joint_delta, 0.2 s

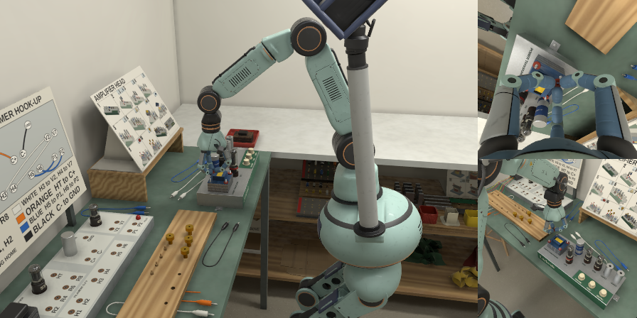R joints -15 10 110 -2 51 8, 403 108 986, -1 1 -100, 99 13 0, 9, tips 0 -12 132, 12 6 132, -10 6 133. Torso joints 241. Base. Camera -87 1375 1668, 27 -86 -42, -96 -29 -1

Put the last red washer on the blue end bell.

R512526488496482528491t500502499i495497497m504499498 B500500500
